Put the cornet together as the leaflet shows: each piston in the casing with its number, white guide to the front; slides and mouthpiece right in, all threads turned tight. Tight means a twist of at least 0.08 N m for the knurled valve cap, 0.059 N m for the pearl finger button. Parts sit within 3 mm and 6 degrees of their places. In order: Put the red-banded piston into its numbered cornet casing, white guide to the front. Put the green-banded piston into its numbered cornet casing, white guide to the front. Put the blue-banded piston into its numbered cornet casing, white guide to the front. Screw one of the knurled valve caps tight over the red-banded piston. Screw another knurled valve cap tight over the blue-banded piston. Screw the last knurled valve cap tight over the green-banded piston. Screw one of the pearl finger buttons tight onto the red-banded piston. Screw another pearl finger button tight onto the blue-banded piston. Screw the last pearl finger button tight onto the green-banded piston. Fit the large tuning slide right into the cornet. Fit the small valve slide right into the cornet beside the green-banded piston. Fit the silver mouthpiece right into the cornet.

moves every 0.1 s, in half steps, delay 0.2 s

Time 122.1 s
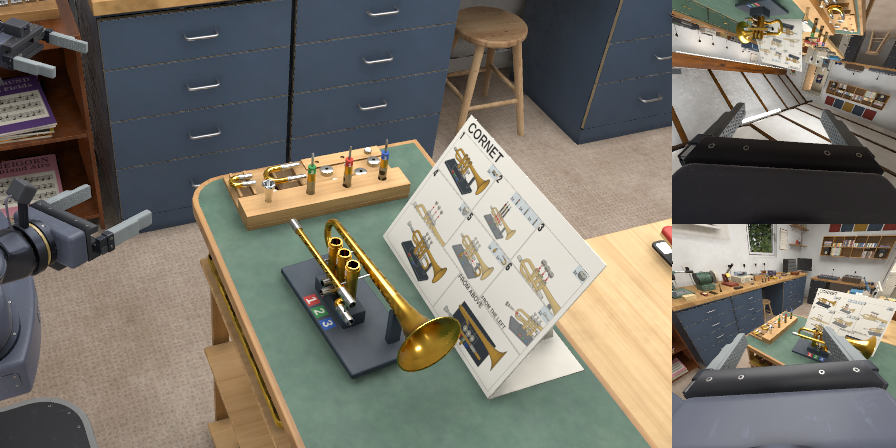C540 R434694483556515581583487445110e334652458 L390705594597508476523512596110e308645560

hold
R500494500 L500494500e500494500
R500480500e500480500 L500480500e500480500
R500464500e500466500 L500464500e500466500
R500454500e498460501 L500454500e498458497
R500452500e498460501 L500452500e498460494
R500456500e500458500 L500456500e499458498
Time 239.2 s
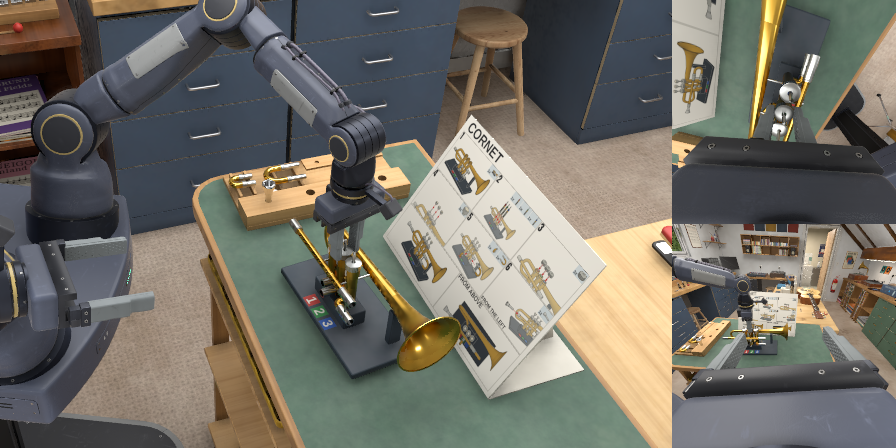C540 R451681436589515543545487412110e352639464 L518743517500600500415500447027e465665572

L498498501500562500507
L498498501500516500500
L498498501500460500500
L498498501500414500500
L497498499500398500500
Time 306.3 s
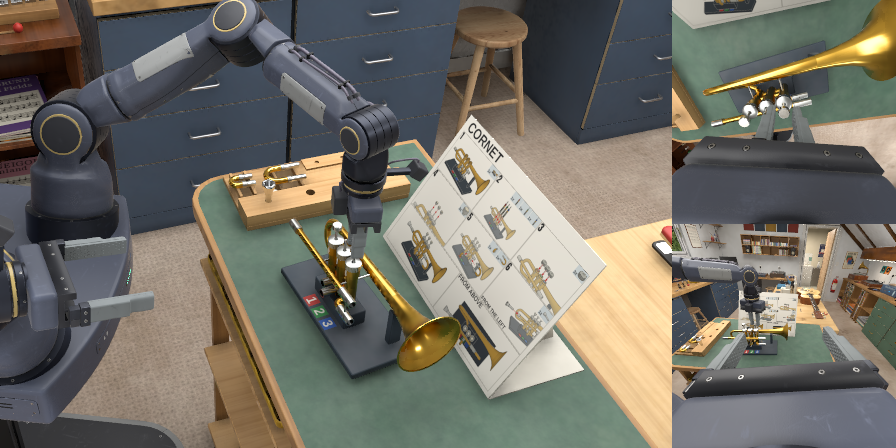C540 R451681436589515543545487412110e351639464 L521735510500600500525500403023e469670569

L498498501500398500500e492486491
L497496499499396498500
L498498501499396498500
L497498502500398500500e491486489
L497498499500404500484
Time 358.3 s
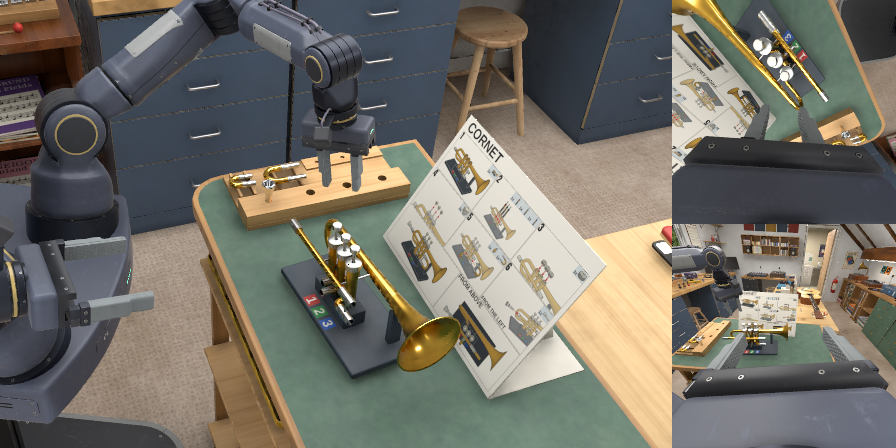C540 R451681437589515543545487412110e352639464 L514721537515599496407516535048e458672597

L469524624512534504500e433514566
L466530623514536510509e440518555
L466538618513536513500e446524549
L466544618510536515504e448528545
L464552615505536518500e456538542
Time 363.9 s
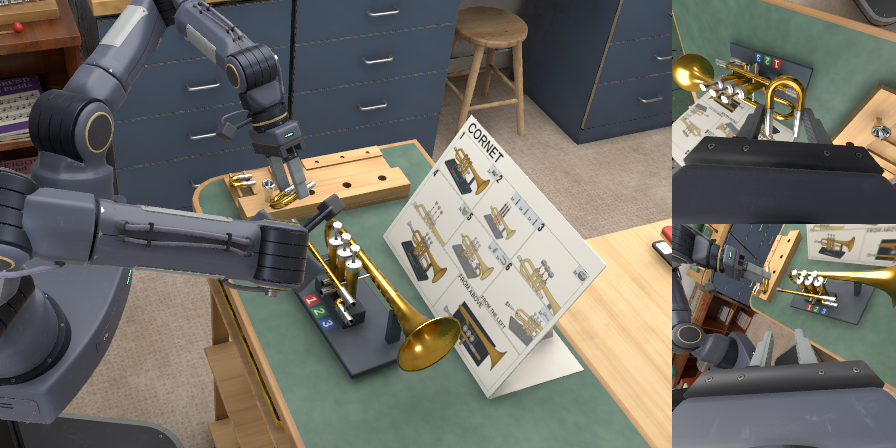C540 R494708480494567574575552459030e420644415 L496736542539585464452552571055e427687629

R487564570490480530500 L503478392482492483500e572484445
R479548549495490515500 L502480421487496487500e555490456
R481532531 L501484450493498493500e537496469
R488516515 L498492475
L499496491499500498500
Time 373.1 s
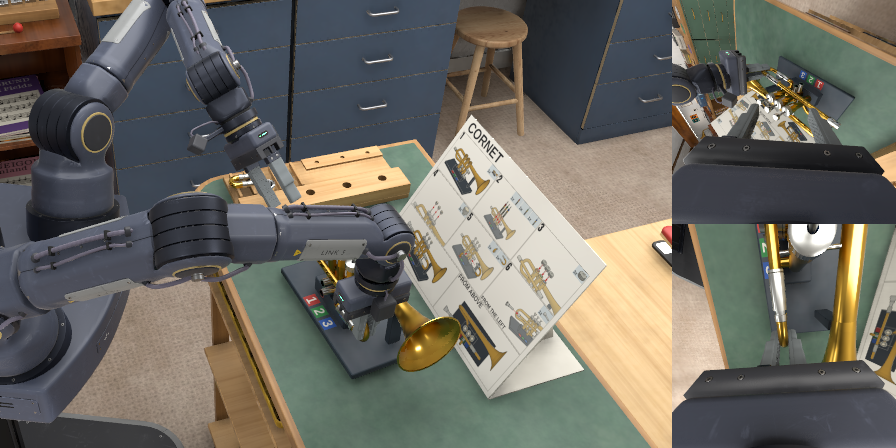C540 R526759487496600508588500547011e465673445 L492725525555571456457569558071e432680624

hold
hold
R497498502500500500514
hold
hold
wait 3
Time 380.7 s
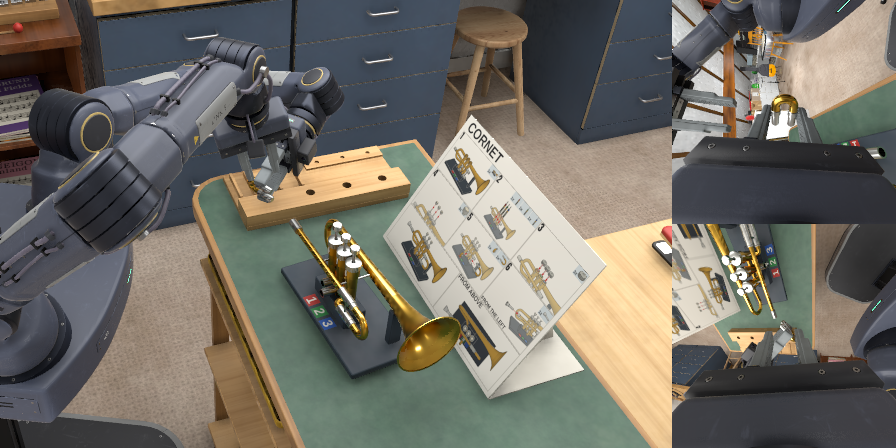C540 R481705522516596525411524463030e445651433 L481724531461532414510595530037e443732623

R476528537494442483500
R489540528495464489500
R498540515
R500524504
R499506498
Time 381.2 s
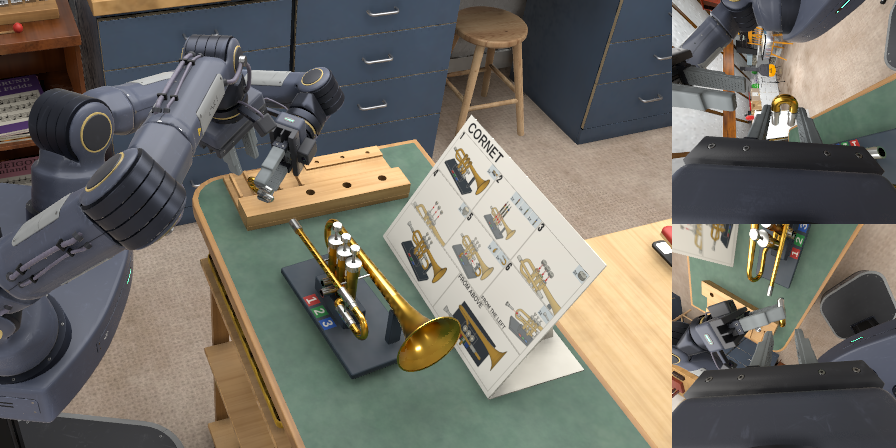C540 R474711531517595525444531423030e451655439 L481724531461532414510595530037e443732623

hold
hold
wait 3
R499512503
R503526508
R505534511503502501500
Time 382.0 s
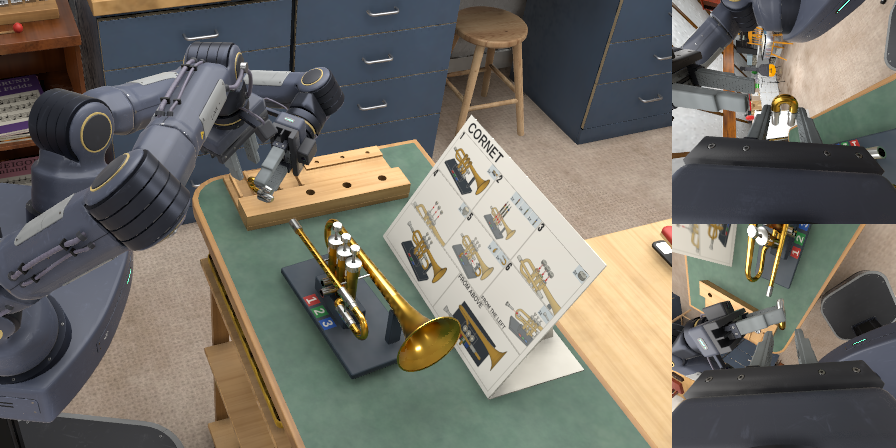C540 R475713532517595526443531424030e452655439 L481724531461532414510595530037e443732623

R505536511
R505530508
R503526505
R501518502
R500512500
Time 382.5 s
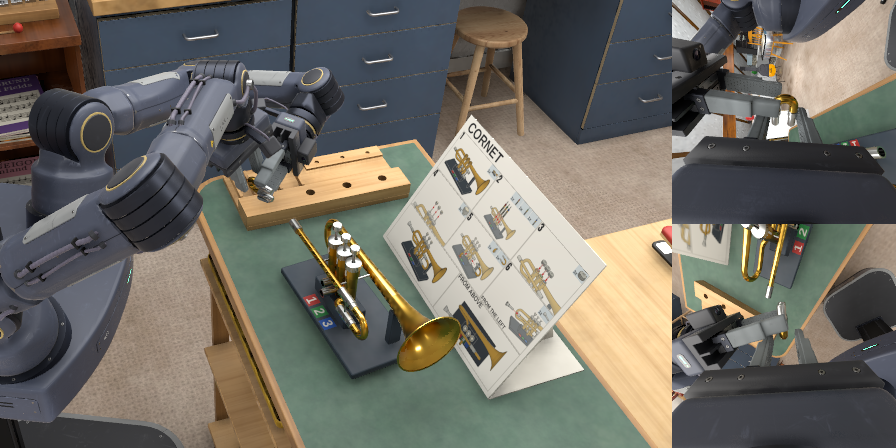C540 R476722535517595527442531425030e455658442 L481724531461532414510595530037e443732623

hold
R499508498498502501470
hold
hold
hold
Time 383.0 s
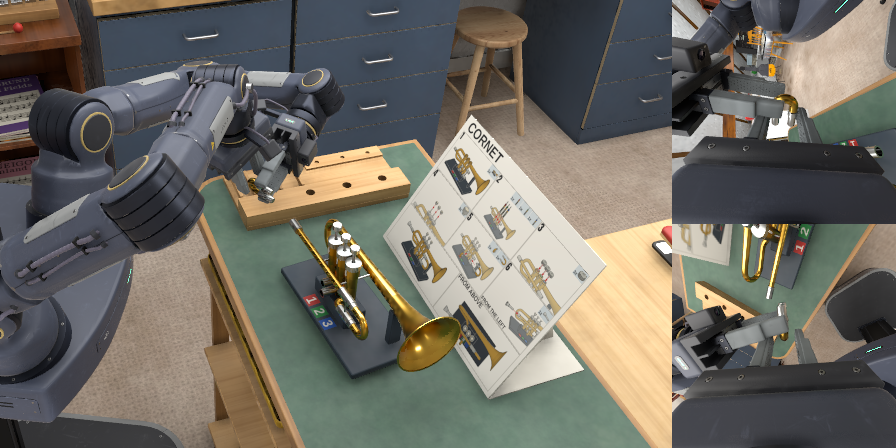C540 R477723536518595527442532425030e455659443 L481725531461532414510595530037e443732623

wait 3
R498508497
hold
hold
L496492498499500503516
hold
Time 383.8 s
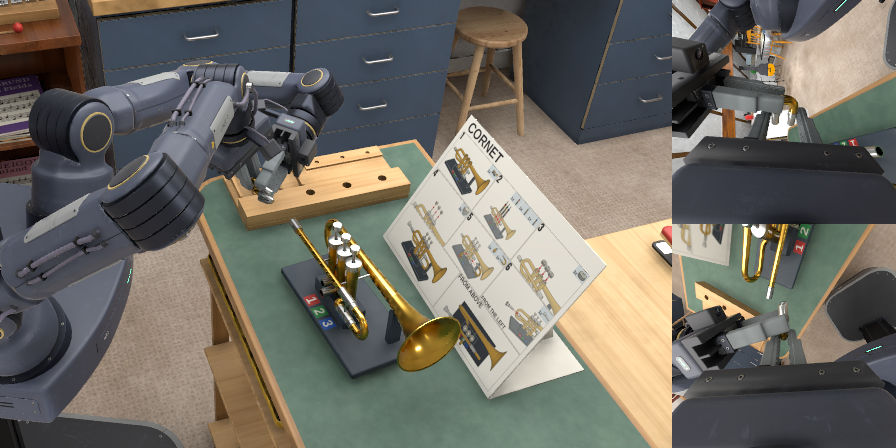C540 R477723536518595527442532425012e455659443 L481725531461532414511595531037e443732623

hold
L496494498
hold
hold
hold
hold
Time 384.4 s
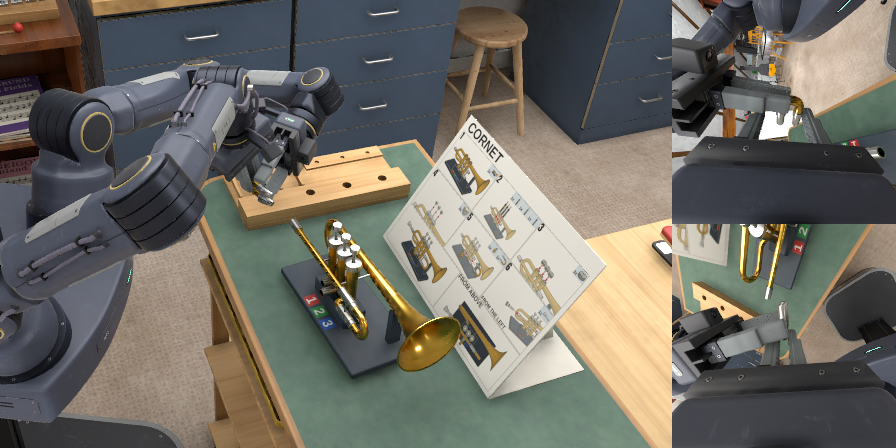C540 R477724536517595526442531425012e456659443 L481724531461532413509595530054e443732623

R505506485497490499500 L507490519
R513514468493476497500e512520478 L517480541
R526524443487460494500e514530463 L518468543
R539530416481446493500e514536447 L509460537
R542530409479438492500e511536450 L501460523
R536528423477428491500e511536458 L497472502
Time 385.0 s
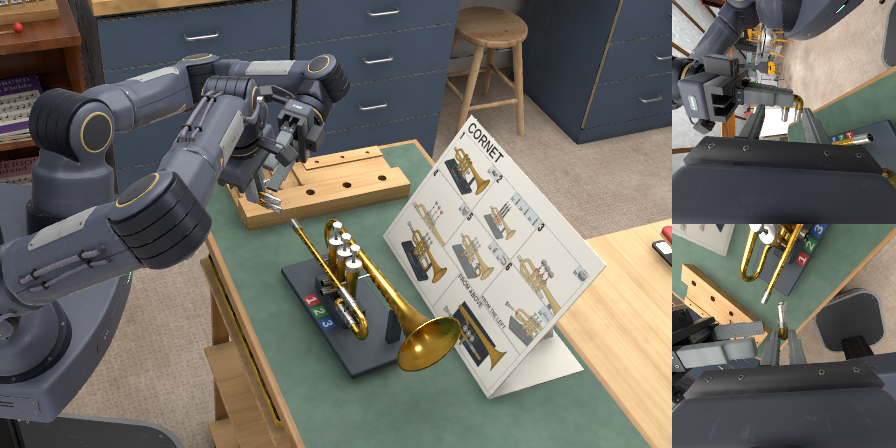C540 R481728528514596524463527411012e458662439 L484719537462532413509595531053e443729624

R535534428481428488500e510536460 L497486495
R537542432484426489500e510540460 L498494497
R532558446482426495500e519550478
R528576461481432503500
R523582483488458503500
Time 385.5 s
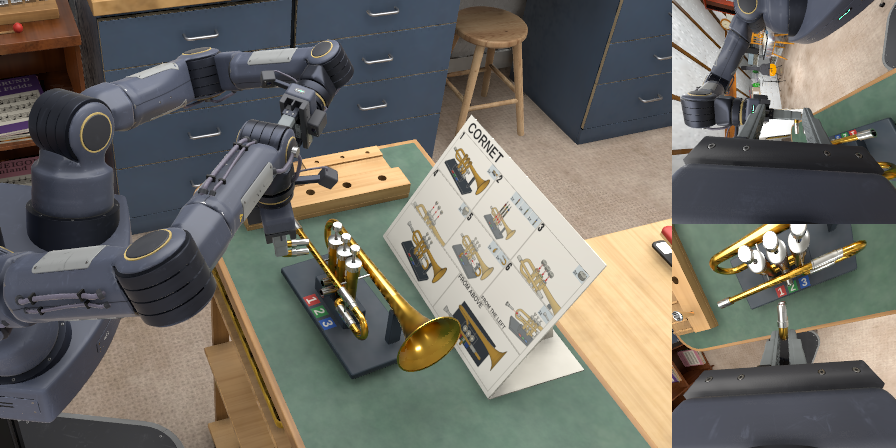C540 R492738509510598514530511405011e461673427 L485714539461532413509595530053e444726624

R516578499496486500500
R509564504
R507546503e513530506
R504524502
R500506500
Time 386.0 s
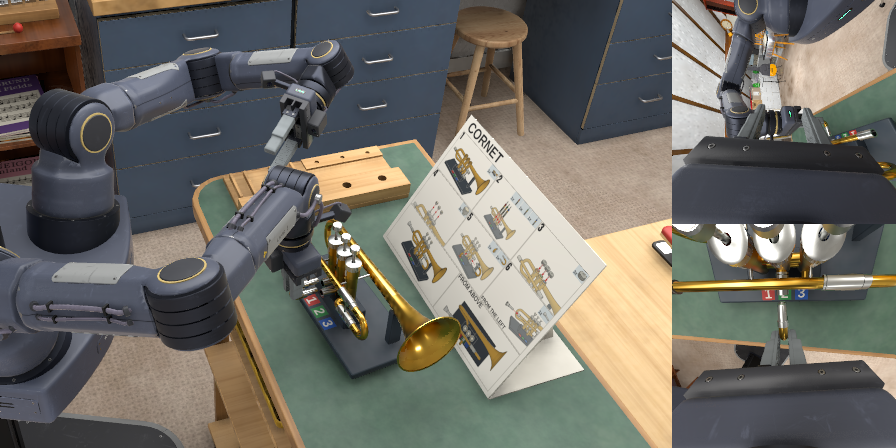C540 R497758506505600508553504415011e467685429 L485714539461531413509595530053e444726624

hold
hold
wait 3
R500498500
R503500501498502501500
R503500501
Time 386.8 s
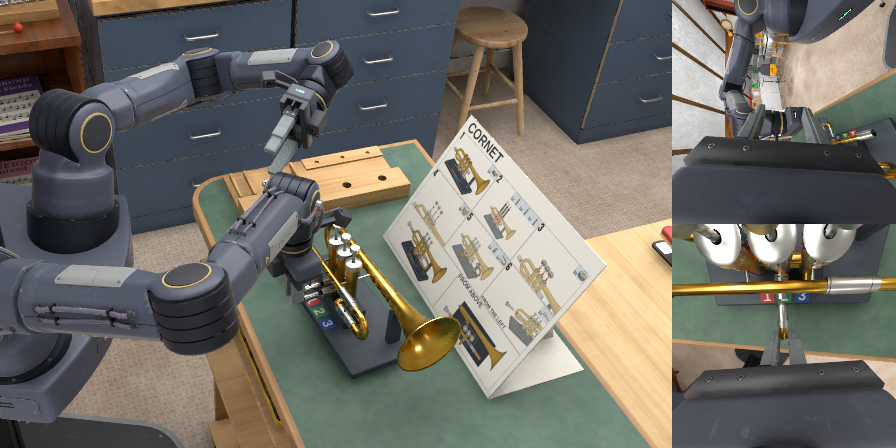C540 R498760507505599509553504415011e468687429 L485715539461531413509595530053e444726624

R504498502
R504498502
R504498502
R504498500
R503498501
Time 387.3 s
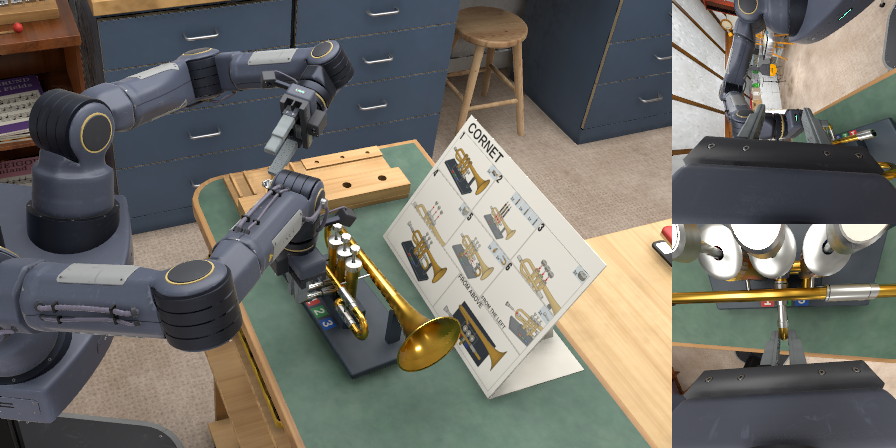C540 R499760507505600508552504415011e469688431 L485715539461531413509595530053e444726624

hold
hold
hold
R504500502
R510500505
R513498506
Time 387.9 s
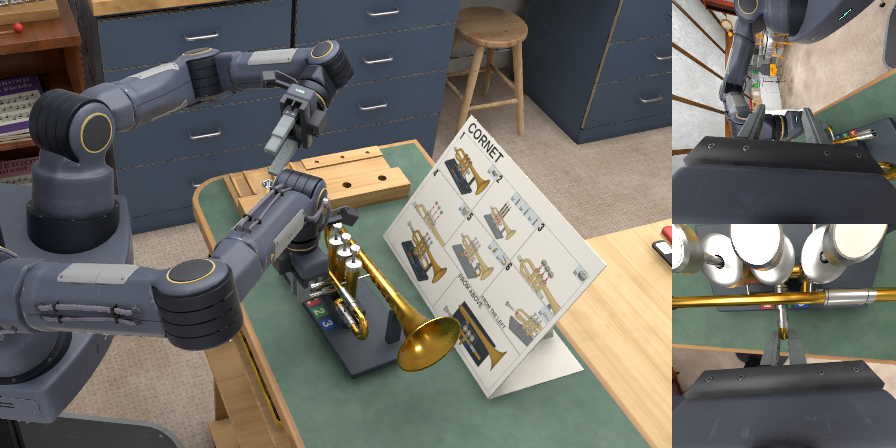C540 R500760508505600508552504415011e469688431 L485715539461531413509595530053e444726624

R511500507
R510500505
R507500503
hold
hold
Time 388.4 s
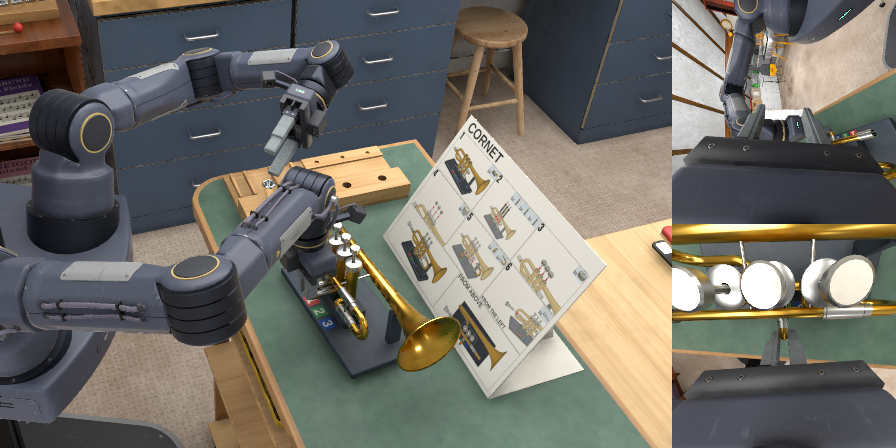C540 R503760510505600507552504415011e470689434 L485715539461531413509595530053e444726624

R500500500502500499514
hold
hold
hold
hold
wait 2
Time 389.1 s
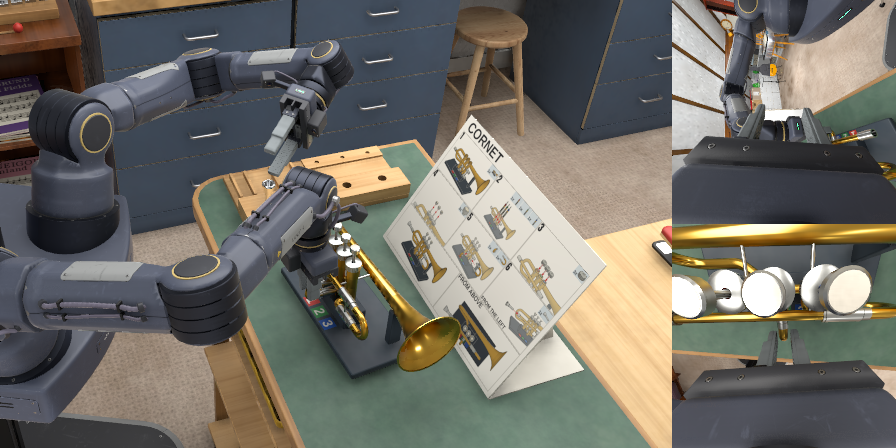C540 R504760510505600508552504415025e470689434 L485715539461531413509595530053e444726624

hold
R495464496 L496506509506496506500
R492432495e489470498 L494514525513488513500
R490416495e487464499 L488520545524476523500
R491420494e487466499 L485528559531466535496
R493434497e490472504 L483530567535460540500
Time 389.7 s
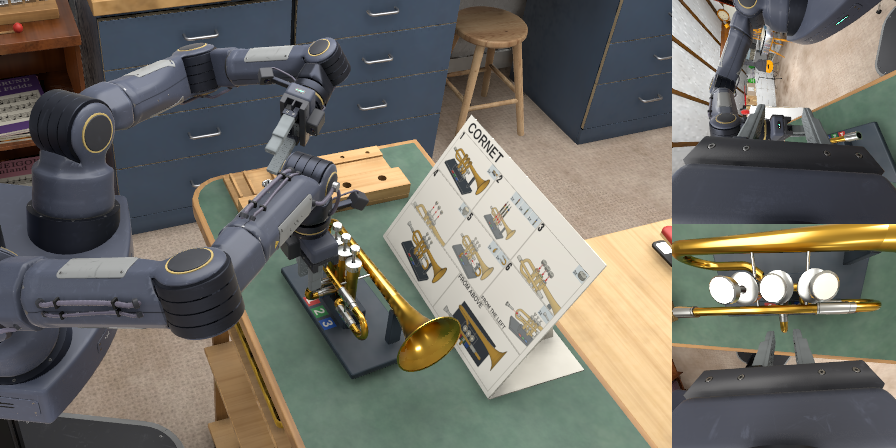C540 R503751509505600508552504415025e469685433 L484717543464535413501593537053e441725626

R497458499e494484506 L485528566533456541500
R499476498e499494506 L488528567532452544500
L487526562528452541500
L489526561527450540500
R498500497 L488526560525448539500
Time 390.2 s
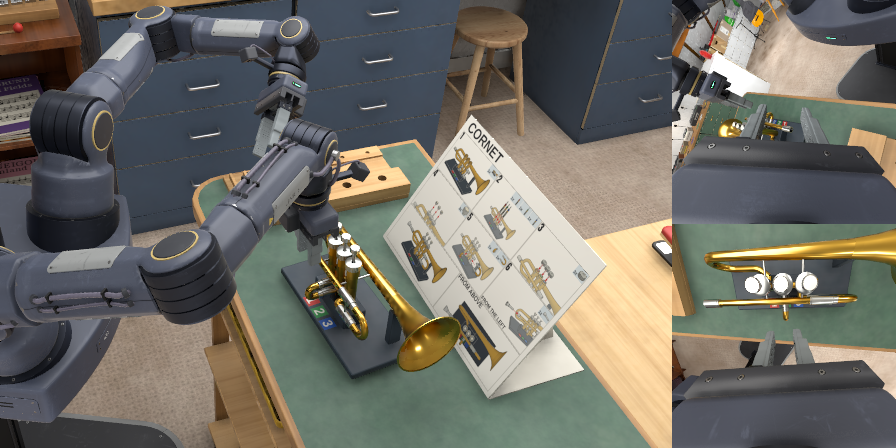C540 R502738509505600508552504415025e466679433 L480725561483550415448569551049e420712636

L488528560522446538500
L487530562519444538493
L489532561516442537500
L491536560512440535500
L491544557510440534500
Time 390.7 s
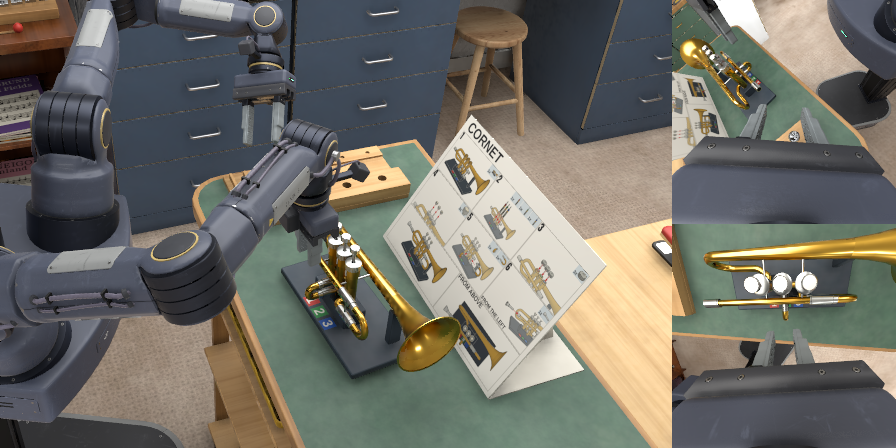C540 R502739509505600508552504415025e466679433 L478733579504564423408533523049e400696637

L494554551509438532500
L502562522505442527500
L510568496502448522500
L512554481501470513500
L509534477
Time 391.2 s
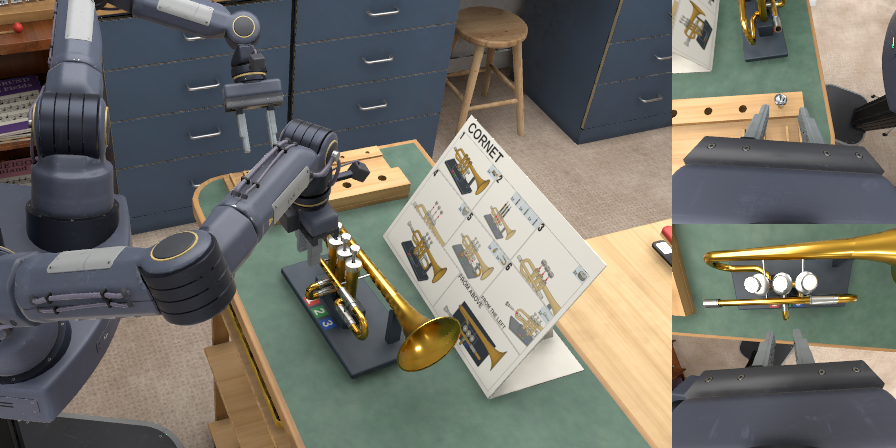C540 R502739509505600508552504415025e466679433 L477748590523573435405503469042e388685634

L504516483
L499502491502500499500
hold
L497498499
hold
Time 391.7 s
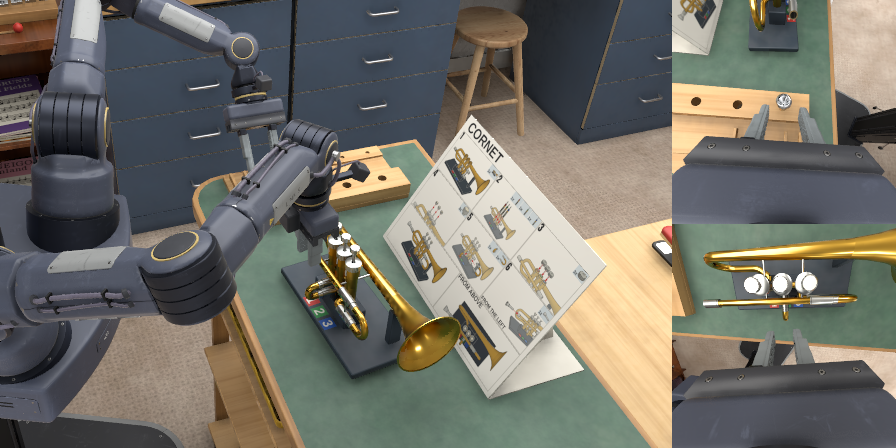C540 R502739509505600508552504415025e466679433 L479755586526574438408500461042e391685634

hold
L501508490e503512505
L505516482
L507520477
L507522477
L504522481
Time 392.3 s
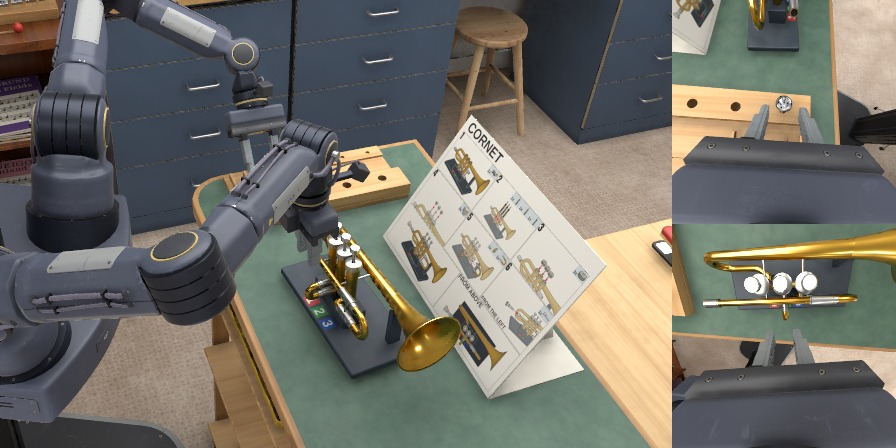C540 R502739509505600508552504415025e466679433 L480758584526574438408500461042e392687635

L504516483
L501510487
L501504490
hold
hold
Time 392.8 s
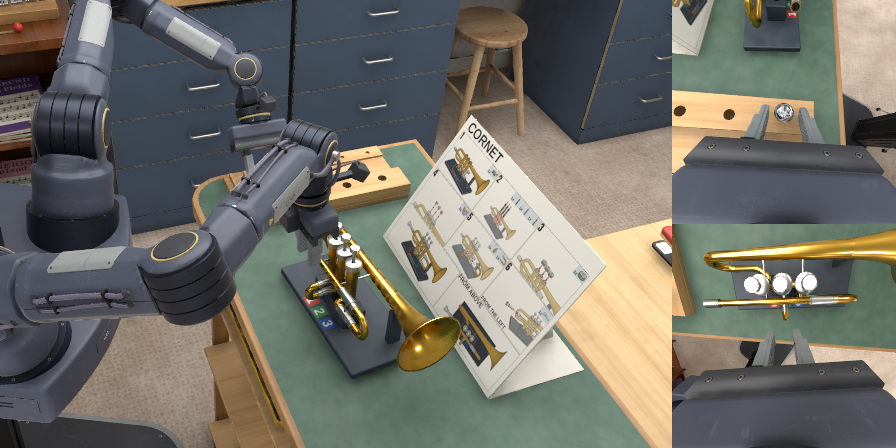C540 R503739509505600508552504415025e466679433 L482763580526574438408500462042e396689636

L497498499500500500474
hold
hold
hold
hold
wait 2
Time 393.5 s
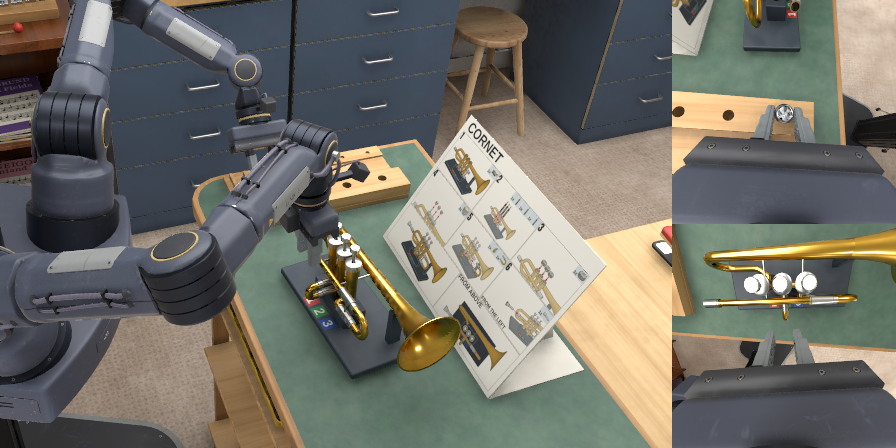C540 R503739509505600508552504415025e466679433 L482763580526574438408500462026e397689636

hold
L499466498
L499438498500498500500
L498438497496486509500
L498452494489472521500
L498472489483456530500
L498488485480446536500
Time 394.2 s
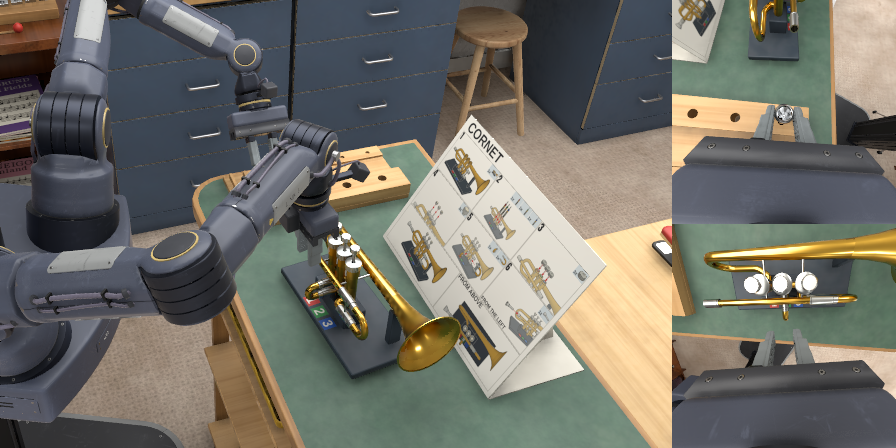C540 R502739509505600508552504415025e466679433 L482753580526574439410496457026e395682633

L499496484478440540500
L500498486478440540500
L498498485475442539500
L499498487475442539500
L499500487475442539500
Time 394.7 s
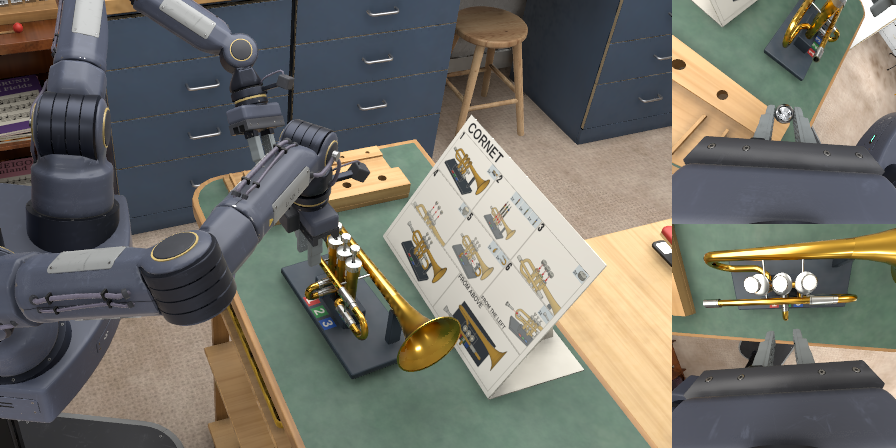C540 R503739509505600508552504415025e466679433 L482750577532573439448460425026e396670627

L499500487472442539500
L499500487472444539500
L500500488472444539500e509482487
L499500487470442538500
L499500487468444539500
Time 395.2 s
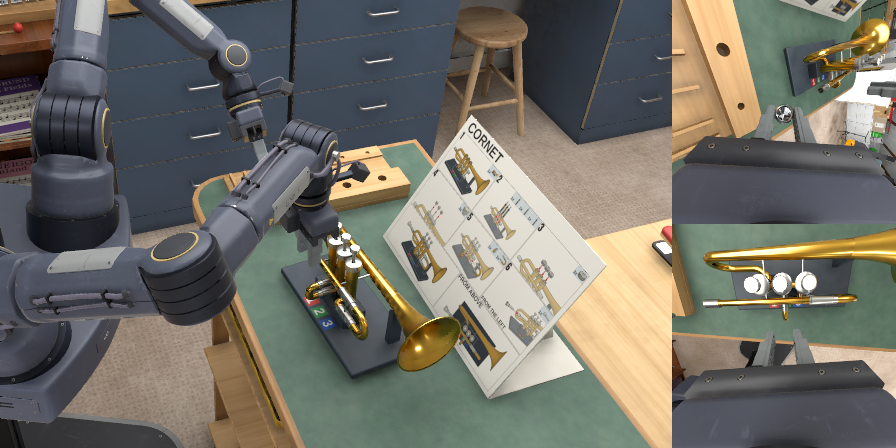C540 R502739509505600508552504415025e466679433 L483750574539570440511432428026e398662622

L499500487468444539500
L500500488469446536500
L499500487467446537500
L500502486465444539500
L500502486464446537500
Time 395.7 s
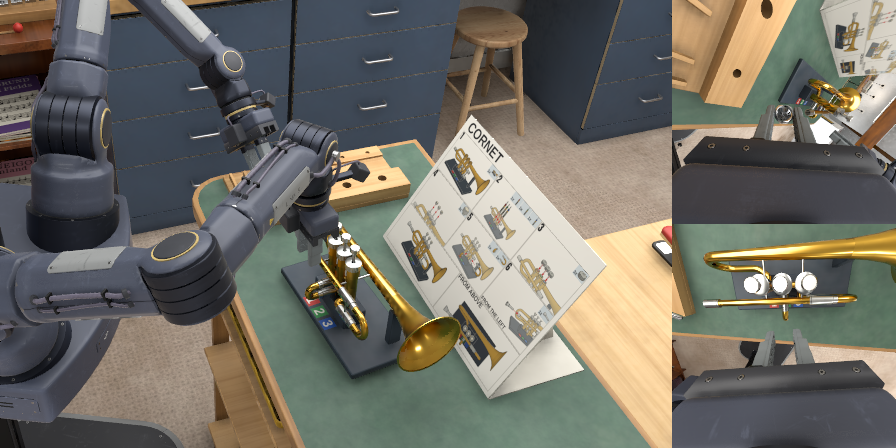C540 R503739509505600508552504415025e466679433 L483751570545568442566431471026e400658619

L500502486463446535500
L502502485465450534500
L504504481466454533500
L509508473480472520500
L513510468
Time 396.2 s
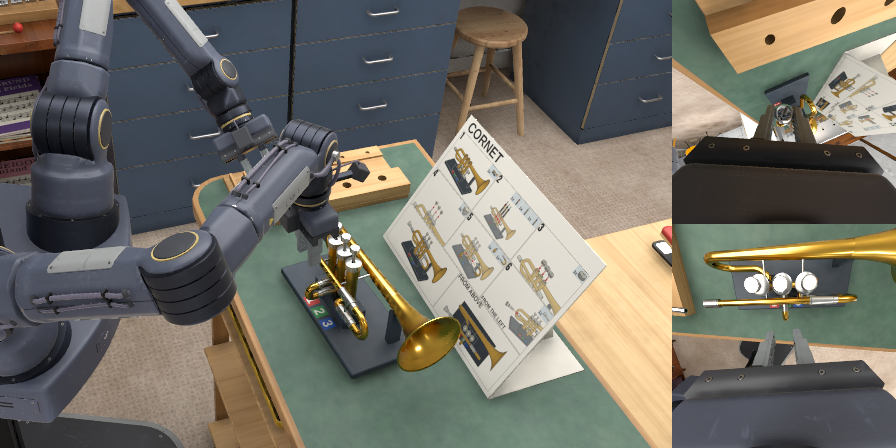C540 R502739509505600508552504415025e466679433 L484752567551565443586460532026e403657617

L509506477
hold
hold
L497498499
hold
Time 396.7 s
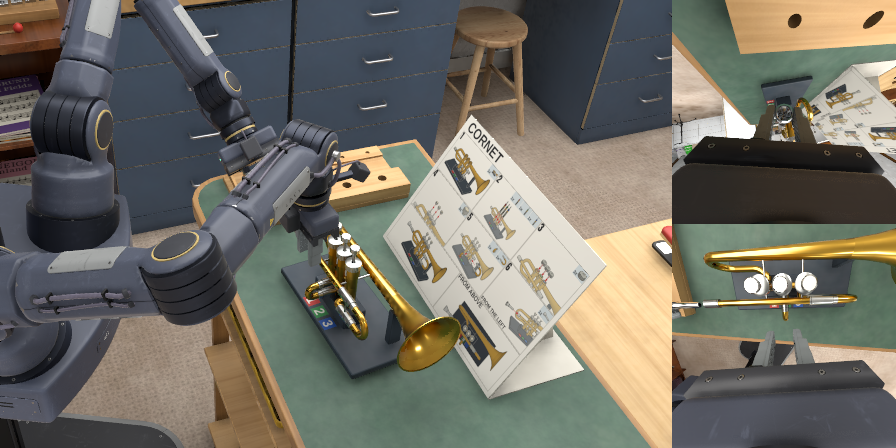C540 R503739509505600508552504415025e466679433 L487754562553564444584471546026e408660619

hold
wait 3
L501496494504498502500
L504494491507496503500
L504494488
L504496488
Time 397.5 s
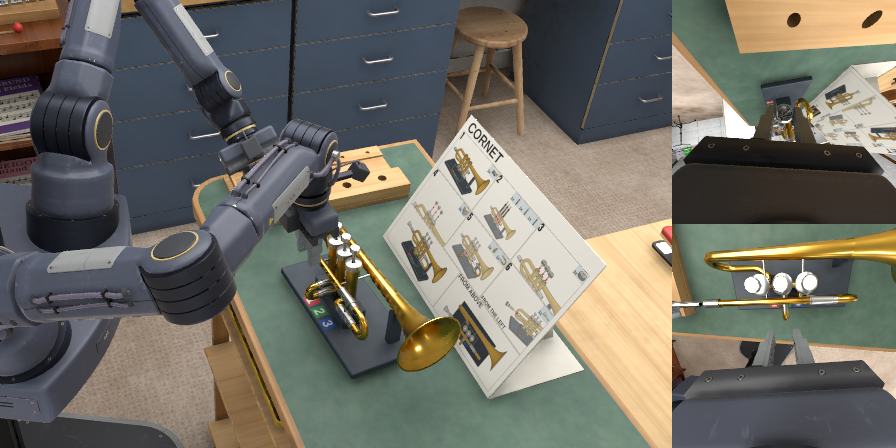C540 R502739509505600508552504415025e466679433 L487754561552566446584471546026e408659619

L502498489
L502498492
L500498493
L500498493
L500498493
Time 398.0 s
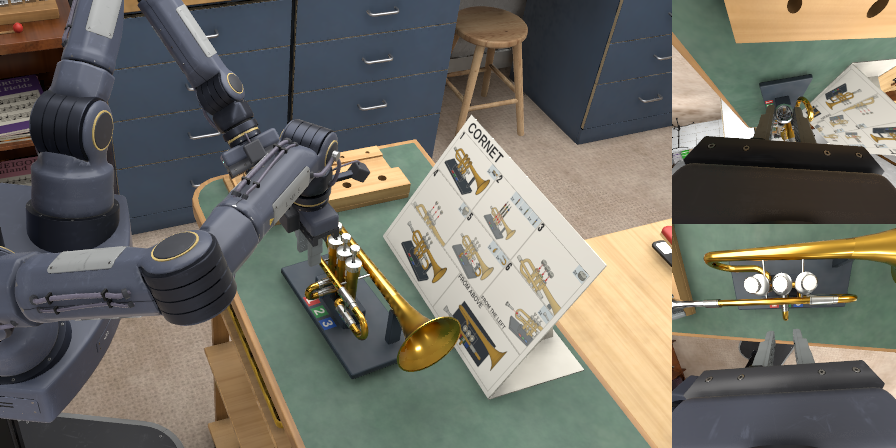C540 R503739509505600508552504415025e466679433 L489754559553566447584471546026e410658618

L500496493
L501496490
hold
hold
L498498497
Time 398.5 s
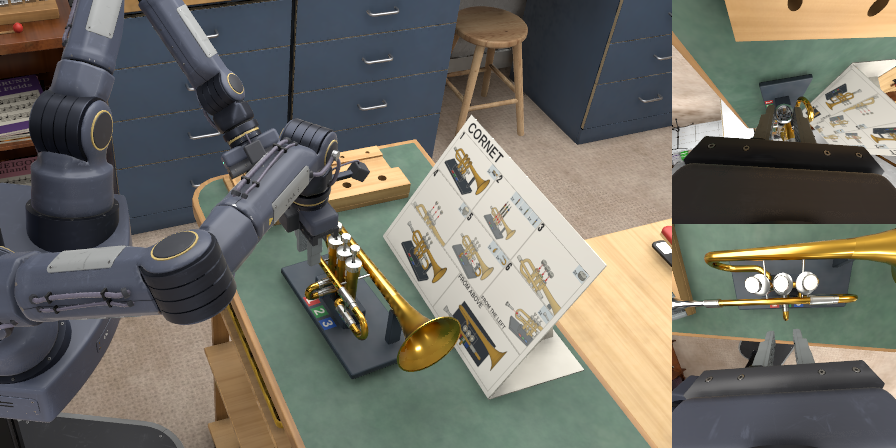C540 R502739509505600508552504415025e466679433 L489754559553567447584471547026e411658617

L495498503
L493498507
L490498511
L492498510
L494498506
hold
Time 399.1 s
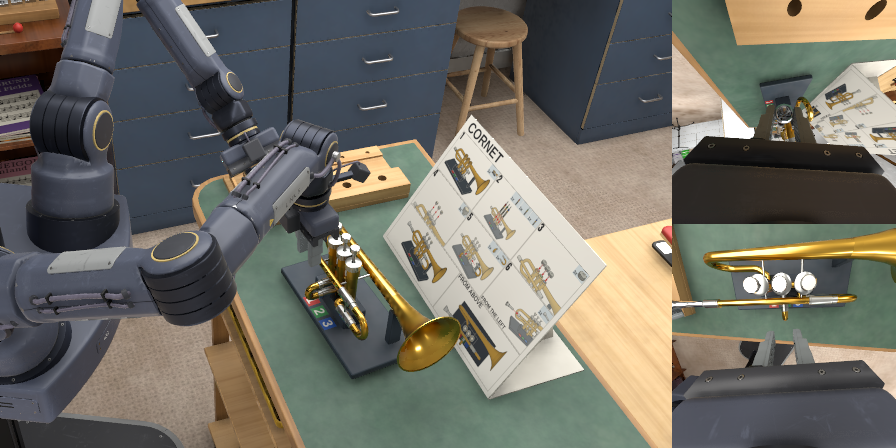C540 R503739509505600508552504415025e466679433 L488754560553566447584471546026e409658617

L497498499
hold
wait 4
L500496496
L500494493
L501496490
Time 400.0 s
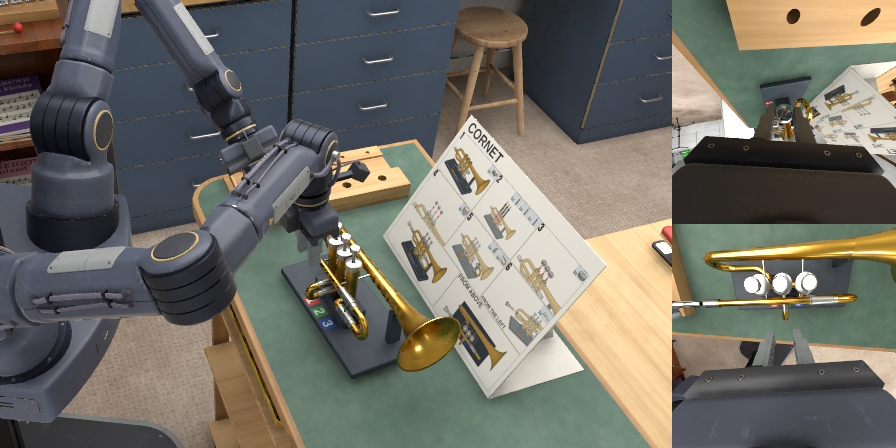C540 R502739509505600508552504415025e466679433 L487754561553566447584471546026e409657617

L501496490
L500498493
L500498493
L502498492
L502498492
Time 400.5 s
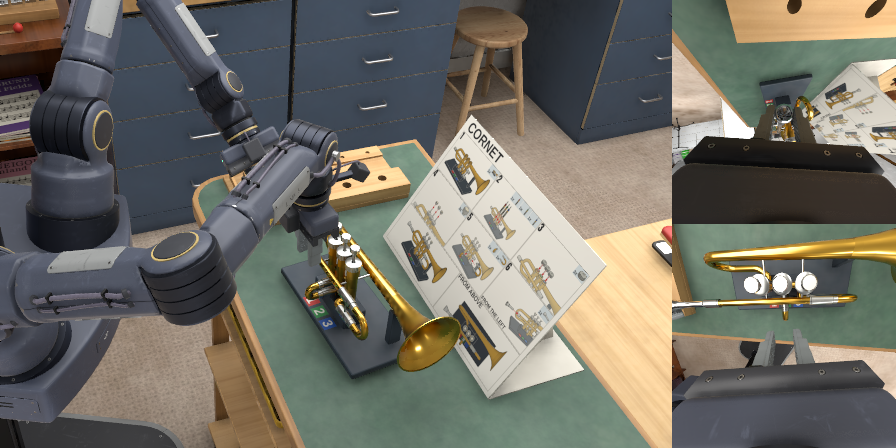C540 R503739509505600508552504415025e466679433 L488753559553566447584471546026e410657617

L500498493
L500498493
hold
hold
hold
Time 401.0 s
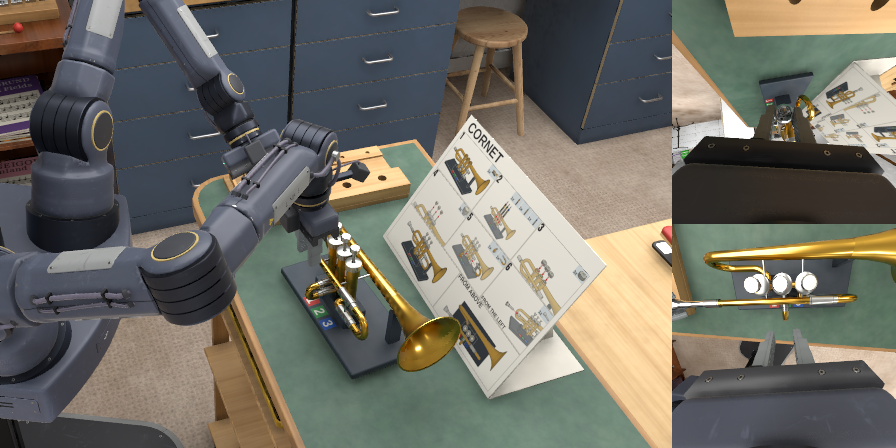C540 R502739509505600508552504415025e466679433 L489753558553566447584471546026e411658617

L501498494
L502498489
L503498486
L503496486
L504496488
L504496488
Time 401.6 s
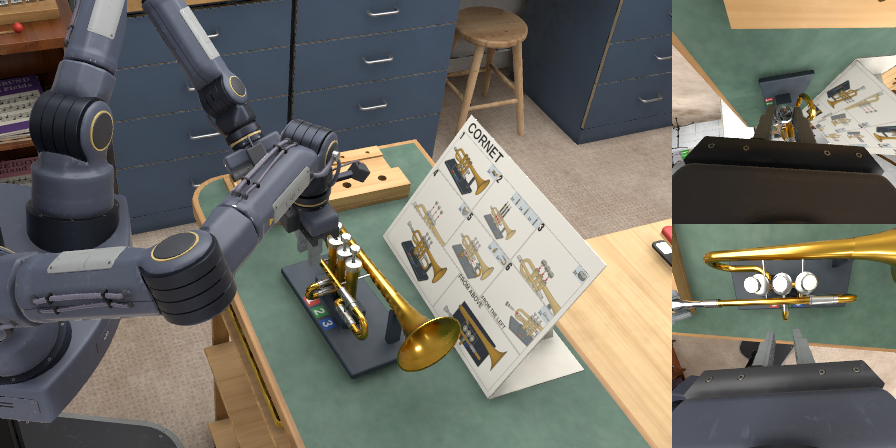C540 R503739509505600508552504415025e466679433 L490753556552566447584471546026e413659617

L502498489
L504498488
hold
hold
hold
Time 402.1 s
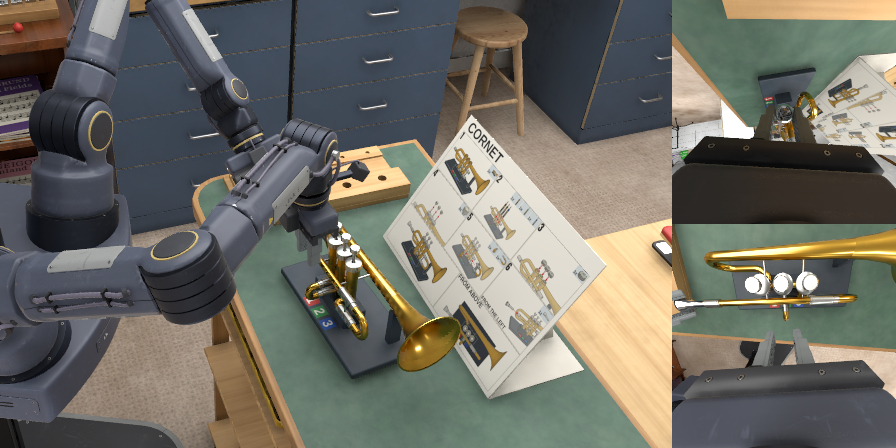C540 R502739509505600508552504415025e466679433 L491753554552567447584471546026e415659617

L497498499
hold
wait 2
L498498497500500500516
hold
hold
